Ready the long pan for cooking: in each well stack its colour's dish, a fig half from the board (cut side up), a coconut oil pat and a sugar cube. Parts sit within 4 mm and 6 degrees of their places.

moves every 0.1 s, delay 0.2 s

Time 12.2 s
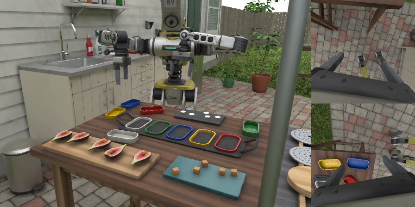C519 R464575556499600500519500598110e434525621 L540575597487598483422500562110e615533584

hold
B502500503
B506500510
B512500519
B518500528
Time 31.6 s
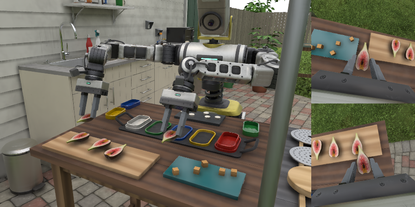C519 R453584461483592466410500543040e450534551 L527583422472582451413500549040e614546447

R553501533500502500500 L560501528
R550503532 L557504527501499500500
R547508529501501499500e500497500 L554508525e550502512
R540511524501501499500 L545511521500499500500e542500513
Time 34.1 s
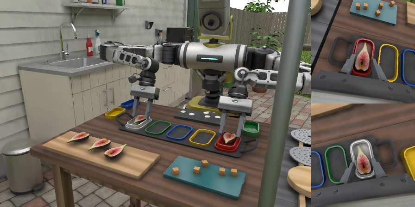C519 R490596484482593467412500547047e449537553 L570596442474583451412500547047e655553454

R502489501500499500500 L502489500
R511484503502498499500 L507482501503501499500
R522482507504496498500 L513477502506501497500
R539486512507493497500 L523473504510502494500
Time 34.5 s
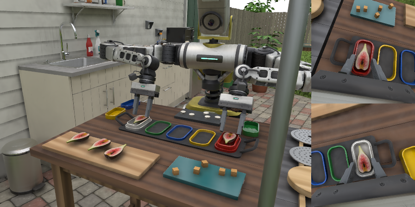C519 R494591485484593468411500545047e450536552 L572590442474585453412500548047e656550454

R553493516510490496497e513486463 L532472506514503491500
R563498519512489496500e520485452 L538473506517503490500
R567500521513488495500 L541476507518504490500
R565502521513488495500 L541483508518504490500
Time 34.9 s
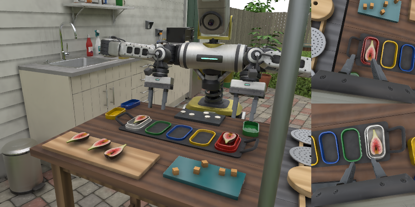C519 R514588491492597479406499533047e455530537 L584579444483594471414501551047e664543458

R559503519512489496500 L537490507516503490500
R548504516510492498497 L530495505513503491500
R535504511507494498500 L522499504510502493500
R520503506504496498497 L513501502505501496500
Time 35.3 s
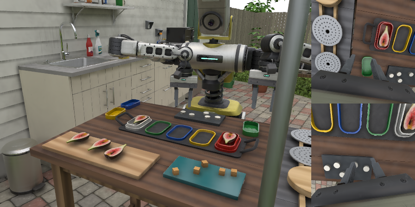C519 R540589500498600496402499518041e470529515 L600574447496600495417500556047e670540462

R508502503 L505501501502500498500
R503501501501500499497
R501500500500500500500 L500500500
hold
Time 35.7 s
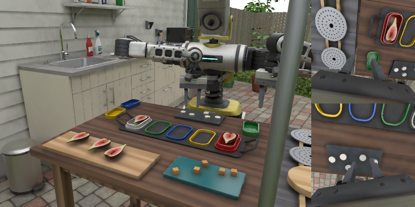C519 R546590501500600500401500514035e474530511 L604574448500600500417500556047e671540463

hold
hold
R500509500
R500517500
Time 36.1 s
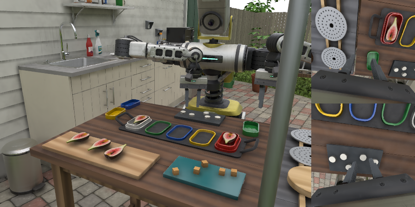C519 R546590501500600500401500514035e474529511 L604574448500600500417500556047e671540463

R500520500
R500519500
R500514499
R500508499
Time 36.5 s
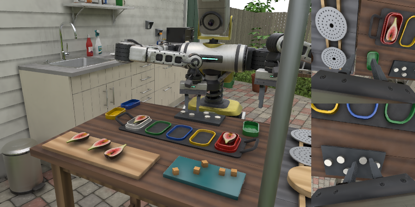C519 R546598501500600500401500514035e475534510 L604574448500600500417500556047e671540463

R500504500
R500502500500500500485
hold
hold
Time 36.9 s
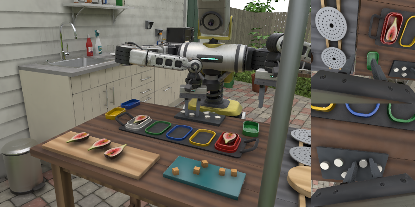C519 R546600501500600500401500514023e475536510 L604574448500600500417500556047e671540463

hold
R499500500500500500497
hold
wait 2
R500494500 L500502502501500499500
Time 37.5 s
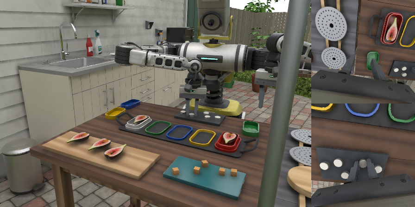C519 R545600501500600500401500514022e475536510 L604574448500600500417500556047e671540463

R498487500e499488503 L499504506501499499523
R489480497500502500500 L498507511502497499500
R478476492500504500500 L497509515504495498500
R461478487500507500500 L495512519505494497500
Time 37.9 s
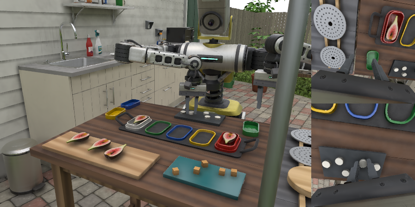C519 R542594500500600500401500516022e473532512 L603576451501600503416500554070e671541463

R447483482500510500500 L495514521505493497500
R438491479500511500500 L495514522505493497500e496501496
R433497478500512500500 L495514522506493497500e496502496
R434501478500512500500 L495516521506494498500e496504497
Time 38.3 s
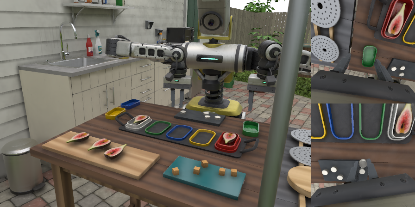C519 R522587493500600500404500529022e459530529 L601582459505599510411500546070e669542461

R439503480500511501500 L495517520505494498500
R452503484500509501500 L496514516504495498500
R465503488500506501500 L498511511503497499500
R480502493500503501500 L499506506502498500500
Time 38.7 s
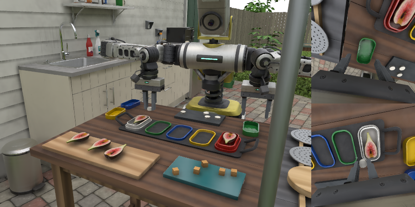C519 R496588485501600500410501544022e452534543 L599588468508598518407500537070e667544460

R491500497 L499503503
R497500498500501500500
L500500500
hold
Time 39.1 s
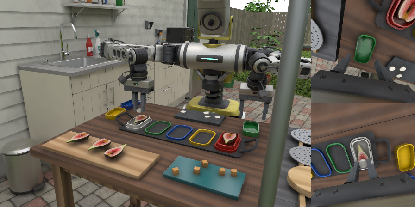C519 R490589483500600500412500547022e452534544 L599590470507598519407500536070e666545460

hold
hold
R501506500 L500508500
R501512500 L500517500
R501515500 L500520499
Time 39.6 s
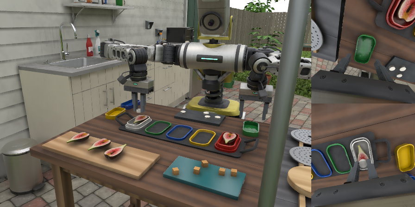C519 R490590483500600500412500547022e452535544 L599592470507598519407500536070e667546460

R500514500 L500519500500501500500
R500510500 L500514500
R500506500 L500509500
L500504500
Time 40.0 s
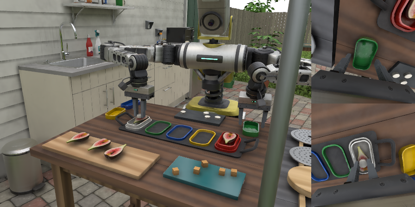C519 R490595483500600500412500547022e452537544 L599599469507598519407500537070e667549460

R500501500500500500509 L500502500500500500485
hold
hold
L500500500500500500496
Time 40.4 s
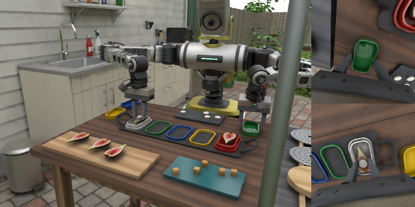C519 R490596483500600500412500547031e452538544 L599601469508598520407500537058e667549460

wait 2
R500495500 L499494500
R499489501e500492502 L497487500
R496485504 L489480500
R492484508500499500500 L477475500
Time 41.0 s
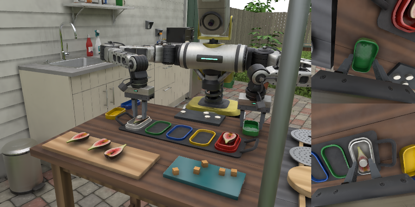C519 R490593483500600500412500547031e452536544 L598597469508598519407500537058e666548460

R487488513500498500500 L460474501500501500500
R482493517500497500539 L445477501500502500500
R478497520500497500500 L435484501500503500500
R477499521500497500500 L430492502500503500500e427491484
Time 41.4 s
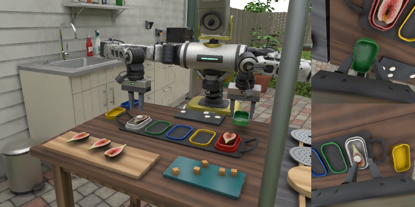C519 R485588488500600500411500545040e450535552 L582587470508598519408500538058e648545450

R477500522500497500500 L429498502499503500500
R476500523500497500500 L428500501499503501500
R476501523500496500500 L428500501500503501500
R477502522501496500500 L429501501500503501500
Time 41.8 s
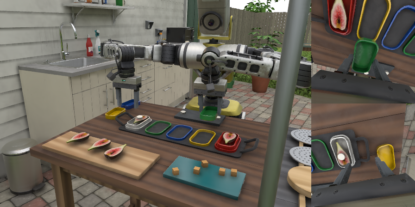C519 R474588498500600500409500541070e448537566 L550585471510598519410501543058e615542447

R478503521501497501500 L432506501
R480505519500498501500 L437511500499502501500
R484505515500498500500 L450514500499502501500
R488504511500498500500 L464515500499502501500
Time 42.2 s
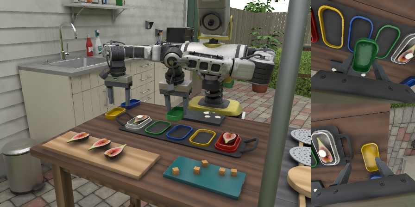C519 R464590508500600500407500536070e449539578 L520587472511598519411501546058e586542457

R494502506 L479511498
R498501503 L491505498
R499500501 L497502498
hold
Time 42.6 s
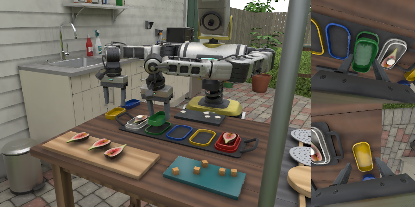C519 R461591511500600500406500534070e450540582 L510591472510598518412500548058e576543464

R500500500
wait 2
R500508500 L500506500
R500517500 L500512500e502502499
R500520500e501501501 L500514500
